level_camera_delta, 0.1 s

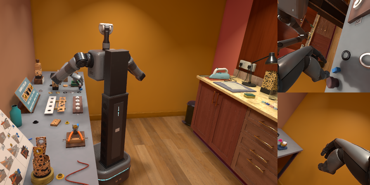R -293 500 2433, -32 82 48, -44 -58 69, 26, tips 16 25 124, 25 68 124, 6 68 124, -13 40 66. L -563 739 2119, 27 88 39, -95 18 26, 15, tips 17 -24 124, 25 -68 125, 6 -44 75, -13 -40 67. Base. Camera 809, 3 34 94, 100 -9 0

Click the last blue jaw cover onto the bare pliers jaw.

R500500500500500500499t500500500i500499500m500500500r500500499 L501521502500500500499t500500500i500500500m500500499r500500500 B500500500
